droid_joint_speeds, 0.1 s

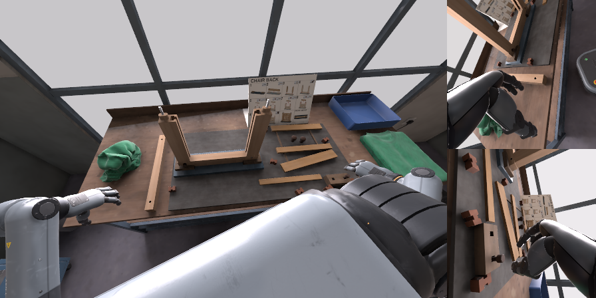R joints -35 23 60 88 92 -63 -110, 158 -712 114, 34 -46 -82, 90 40 15, 18, tips 17 22 123, 26 71 125, 6 44 75, -13 40 67. L joints -13 26 6 129 47 -92 -51, 407 317 176, 3 22 -97, -48 86 18, 80, tips 17 1 123, 28 -94 125, 6 -95 125, -17 -95 121. Torso joints 798. Base. Head -24 55. Camera 116 -29 742, 52 -23 -82, -41 -91 0

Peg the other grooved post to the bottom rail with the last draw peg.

[0.10, 0.18, 0.06, -0.43, 0.22, -0.27, -0.36, 0.81, 0.000, 0.000, 0.000, 0.000, 0.000, 0.000, 0.000, 0.000, 0.000, 0.000, 0.000, 0.000, 0.00, 0.00, 0.00, 0.00, 0.00, 0.00, 0.00, 0.17, 0.000, 0.000, 0.000, 0.000, 0.000, 0.000, 0.000, 0.000, 0.000, 0.000, 0.000, 0.000, 0.000, 0.000, 0.000, 0.00, 0.00, 0.00]
